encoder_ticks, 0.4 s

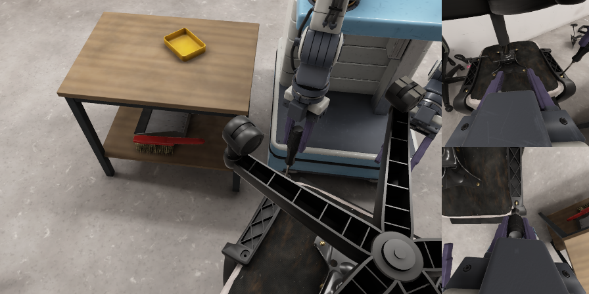R joints 10 32 125 1 16 20, 654 -253 660, 13 -2 -99, -53 -85 -5, 27. L joints -29 58 141 0 -84 0, 679 -38 650, 79 -45 -42, -49 -87 0, 50. Torso joints 494. Camera 1136 -346 1288, -58 -9 -81, -14 99 -1
2167,2407,3475,2062,2225,2280,27,1716,2707,3653,2046,1087,2046,50,494

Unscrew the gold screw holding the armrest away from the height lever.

2176,2410,3483,2061,2214,2306,0,1716,2707,3653,2046,1087,2046,50,494
